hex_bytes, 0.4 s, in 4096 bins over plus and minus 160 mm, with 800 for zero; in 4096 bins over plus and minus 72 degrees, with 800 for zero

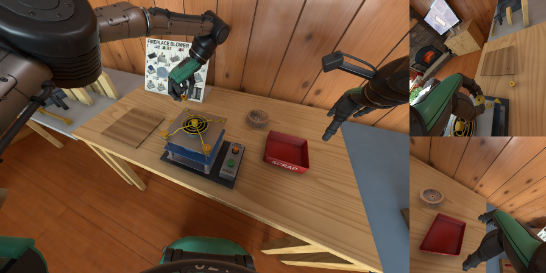R 348 267 277, 0 100 0, 63 0 78, 96, tips 15 -12 123, 21 106 124, 4 106 125, -13 107 122, -28 104 102. L -79 276 443, 0 100 1, 97 -1 24, 18, tips 15 -30 124, 23 -63 125, 6 -64 125, -10 -43 56, -22 -42 50. Base. Head 4 41. Camera 487, -1 75 66, 100 1 0

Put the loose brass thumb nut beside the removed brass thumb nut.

80080080080080080000080080080080080080080080080080080080080080080087B6E4737808800C31F698008008008008008008017F480B800800800800800800800800800800800
